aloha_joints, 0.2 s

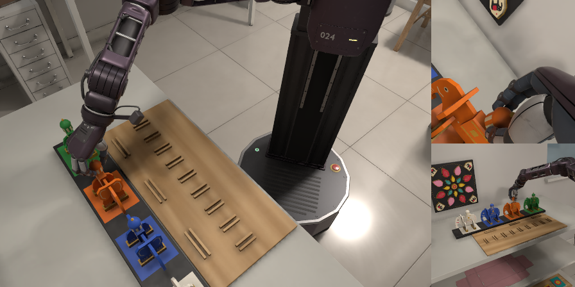R joints 103 61 -120 67 79 -44 36, 592 -464 929, -1 -4 -100, 93 -36 1, 19, tips 13 24 104, 20 54 105, 5 56 105, -8 35 50, -18 34 45. Torso joints 633. Base. Camera 909 -85 1536, -59 -19 -79, -29 96 -1
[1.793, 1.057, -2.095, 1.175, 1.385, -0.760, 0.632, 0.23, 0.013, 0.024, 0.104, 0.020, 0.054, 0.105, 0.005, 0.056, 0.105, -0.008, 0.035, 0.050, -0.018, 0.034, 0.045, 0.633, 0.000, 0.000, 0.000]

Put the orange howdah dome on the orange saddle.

[1.781, 1.054, -2.095, 1.171, 1.381, -0.748, 0.637, 0.05, 0.013, 0.028, 0.103, 0.020, 0.052, 0.104, 0.005, 0.055, 0.104, -0.009, 0.035, 0.050, -0.018, 0.034, 0.045, 0.633, 0.000, 0.000, 0.000]
